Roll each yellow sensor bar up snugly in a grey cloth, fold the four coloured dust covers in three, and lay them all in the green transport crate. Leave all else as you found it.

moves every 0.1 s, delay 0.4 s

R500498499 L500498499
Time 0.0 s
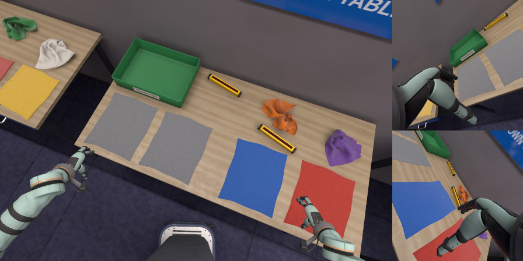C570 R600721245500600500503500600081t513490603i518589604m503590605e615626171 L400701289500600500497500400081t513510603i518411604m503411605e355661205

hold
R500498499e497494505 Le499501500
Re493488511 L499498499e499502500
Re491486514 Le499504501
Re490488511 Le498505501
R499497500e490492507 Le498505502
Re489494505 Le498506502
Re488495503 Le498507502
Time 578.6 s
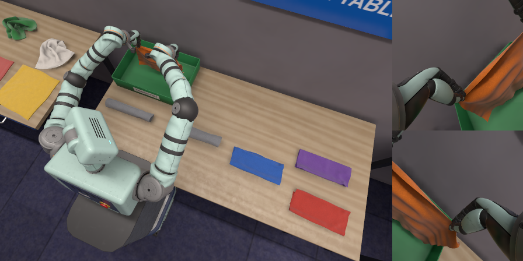C570 R475719425505599512539487591000t513532605i514544606m504542606e490670328 L430719444505599512461513409000t509467604i516466602m503456606e360716389

hold
R500498498
hold
hold
hold
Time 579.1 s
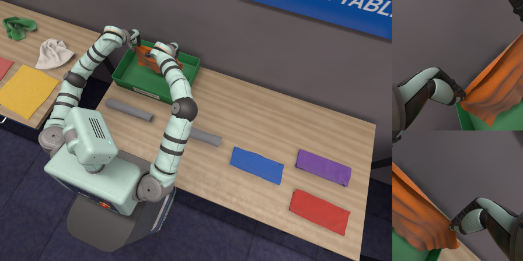C570 R475719425505599512539487591000t513532605i514544606m504542606e490670328 L430719444505599513461514409000t509467604i516466602m503456606e360716389

hold
hold
hold
hold
hold
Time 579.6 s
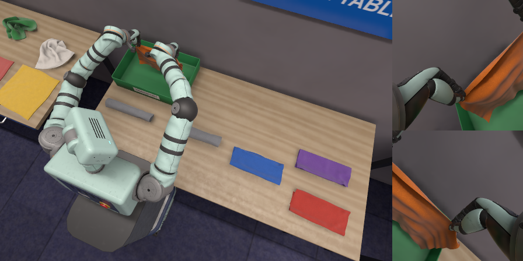C570 R475719425505599512539486591000t513532605i514544606m504542606e490670328 L430719444505599513461514409000t509467604i516466602m503456606e360716389

hold
hold
hold
hold
hold
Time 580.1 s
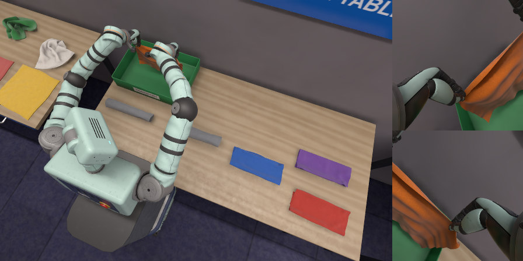C570 R475719425505599512539486591000t513532605i514544606m504542606e490670328 L430719444505599513461514409000t509467604i516466602m503456606e360716389

hold
hold
hold
hold
hold
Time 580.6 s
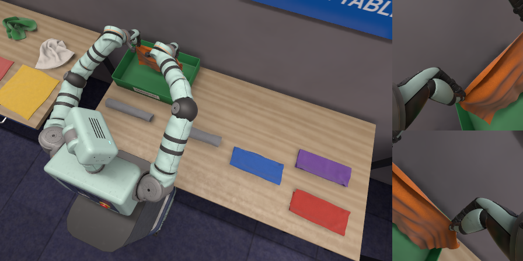C570 R475719425505599512539486591000t513532605i514544606m504542606e490670328 L430719444505599513461514409000t509467604i516466602m503456606e360716389

R501500499 L500502499
R501502500 L501507499
R501504500 L501513500499500500500
R501506500 L500516500
R501507500499500500500 L500516499499499501500
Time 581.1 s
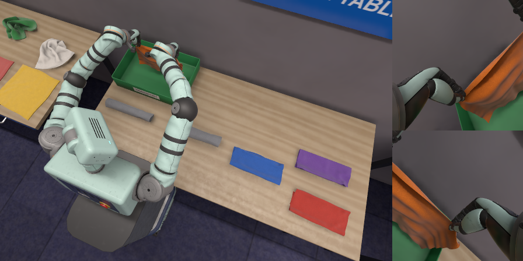C570 R475719425505599512539486591000t513532605i514544606m504542606e490670328 L430719444505599513461514409000t509467604i516466602m503456606e360717389

R501507499499500501500 L500516499
R501508498499500501500 L500515499498500500500
R500509497498500501500 L500513498498500501500
R498510494497500501500 L498512494497500501500
R497510489497500501500 L496511490497500501500
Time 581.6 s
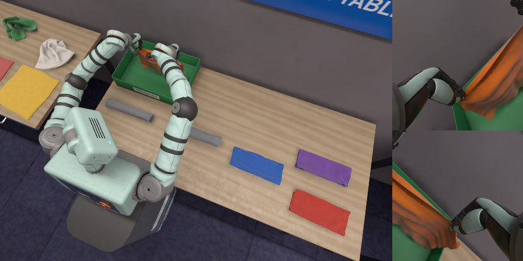C570 R475723426505599511539488591000t513532605i514544606m504542606e490672329 L430728445504599511461512409000t509467604i516466602m503456606e359721389

R496510486497500501500 L494510488497500502500
R495510485497500502500 L494510486496500502500
R494510485497500502500e501500500 L495509486497500501500
R495509485497500501500e500499500 L495509487497500501500
R495509485497500501500e501500500 L494509487497500501500
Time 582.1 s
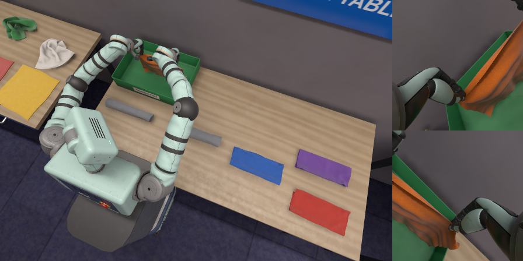C570 R474729423503600507539492592000t513532605i514544606m504542606e492673329 L429736442503600507461507408000t509467604i516466602m503456606e357725388

R495509485497500501500 L495509487497500501500
R495509486497500501500 L495509487497500502500
R495509486496500501500 L495509487497500502500
R495510486496500502500 L495510488496500502500
R495510486496500502500 L495509489496500502500
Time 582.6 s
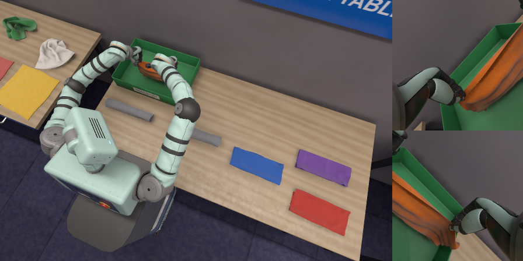C570 R471735416501600502539498592000t513532605i514544606m504542606e493672327 L427741436501600501461502408000t509467604i516466602m503456606e354728388

R496510486496500502500 L496509489496500502500
R496510487496500501500 L496510488496500501500
R495510487496500501500 L495509488496500501500
R495510486496500502500 L495509489496500502500
R495510486496500502500 L495509489496500502500
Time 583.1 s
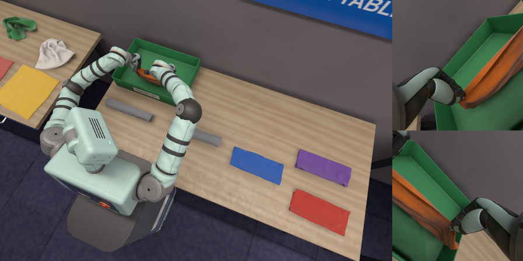C570 R468742408498600495539506592000t513532605i514544606m504542606e494671326 L424748429497600495461494408000t509467604i516466602m503456606e350731387

R495510487496500502500 L496509488496500502500
R497507489497500502500 L497507490497500502500
R498504492498500501500 L498504493497500501500
R499502495 L498501496
R499500497499500500500
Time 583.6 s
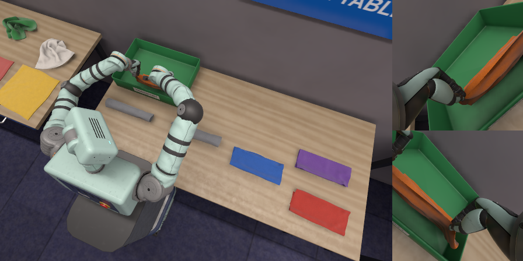C570 R465748401495599488539513591000t513532605i514544606m504542606e495672327 L421754423495599487462486409000t509467604i516466602m503456606e347733386

hold
hold
R502496502 L501497501
R504495506499499501500 L503496504
R506495510498499501500 L504496508499501501500
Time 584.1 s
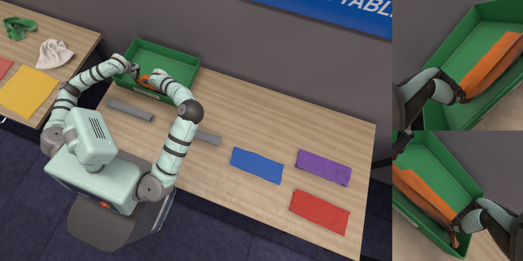C570 R464751399493599485539517591000t513532605i514544606m504542606e496672326 L420756420493598484462483409000t509467604i516466602m503456606e346733386

R507497513498500501500 L505497510498501501500
R507500515498500501500 L505499511498500501500
R507502515498500501500 L504501511498500501500
R507504514497500501500 L504502511498500501500e516503500
R507505514497500501500 L504504510497500501500
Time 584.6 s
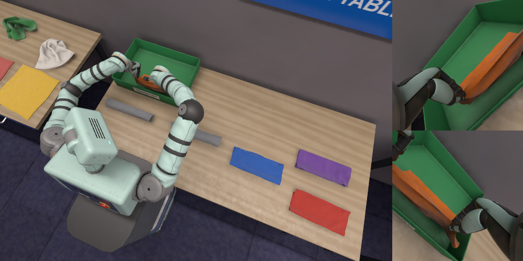C570 R466749403493598482538519591000t513532605i514544606m504542606e496676328 L421755423492598482461481410000t509467604i516466602m503456606e349732387

R507507513498500501500 L504505509498500501500
R506509512499500501500 L504506509498500501500
R506510512499500501500 L504507508498500501500
R505511511498500501500 L504508507498500502500
R505512510498500501500 L503509507
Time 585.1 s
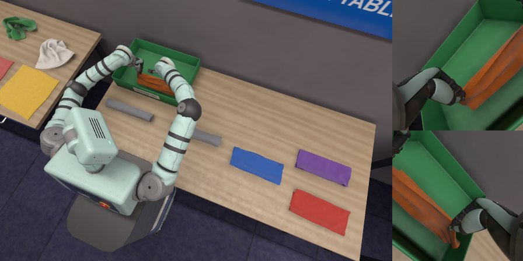C570 R469752411490597476537526589000t513532605i514544606m504542606e493684334 L424758430490597477462475411000t509467604i516466602m503456606e356733387

R505512509498500501500 L503509506498500501500
R504513509498500501500 L502509505498500501500
R504514508498500501500 L502509505498500501500
R504514506498500500500 L502509504498500501500
R503514505499500500500 L502510503
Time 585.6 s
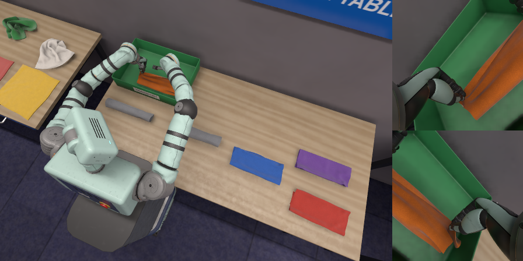C570 R472759418488595472537531588000t513532605i514544606m504542606e489695339 L426763435488595472462470412000t509467604i516466602m503456606e362733387

R502514504499500500500 L501511502499500501500
R502514503 L500510502
R502512501500500500500 L500508501
R501509497e474524503 L500506500500500500500
R500504495500501500500e485514501 L500502499
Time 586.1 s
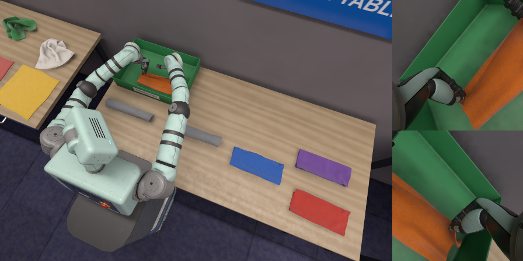C570 R474766423486594468536535587000t513532605i514544606m504542606e482706342 L427769437486594469463466414000t509467604i516466602m503456606e366733386

hold
hold
hold
hold
hold
